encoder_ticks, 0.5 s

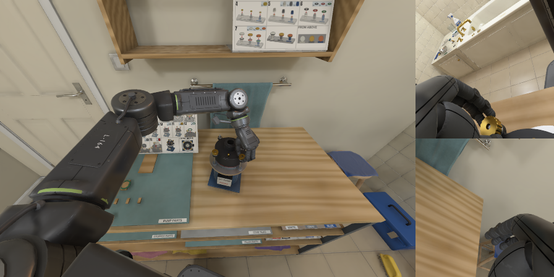R joints 27 105 -4 120 96 -71 30, 419 -385 382, 0 0 -100, 100 0 0, 81, tips 13 -10 103, 18 89 104, 3 90 105, -11 90 102, -24 88 86. L joints 97 21 -100 76 135 -77 -83, 490 6 226, 0 0 -100, 65 76 0, 17, tips 14 -24 104, 20 -54 105, 5 -53 105, -8 -35 48, -18 -34 43. Torso joints 719. Base. Head 18 42. Camera 133 24 616, 71 23 -67, 31 -95 0
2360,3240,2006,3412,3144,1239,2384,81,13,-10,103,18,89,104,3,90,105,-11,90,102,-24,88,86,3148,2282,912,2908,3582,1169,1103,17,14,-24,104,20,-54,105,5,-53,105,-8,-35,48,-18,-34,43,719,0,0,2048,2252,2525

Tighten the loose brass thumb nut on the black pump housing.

2361,3239,2005,3411,3144,1239,2384,81,13,-10,103,18,89,104,3,90,105,-11,90,102,-24,88,86,3147,2278,913,2902,3583,1162,1095,23,14,-20,104,21,-57,105,5,-57,105,-8,-35,48,-18,-34,43,719,0,0,2048,2252,2525
